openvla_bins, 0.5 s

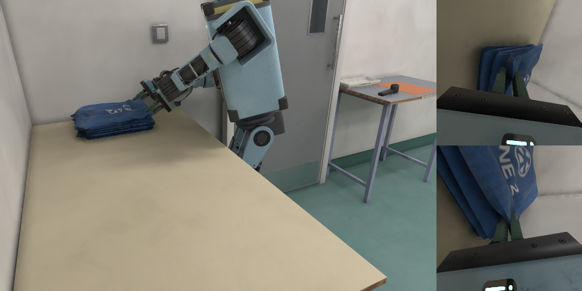R -437 -241 1710, -77 63 -13, -46 -69 -56, 8. L -335 -159 1559, -76 64 -9, -49 -67 -56, 16. Base. Camera 572, 0 -91 -41

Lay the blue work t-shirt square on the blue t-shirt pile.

123 129 126 128 128 128 0 128 128 128 128 128 128 37 128 128 128
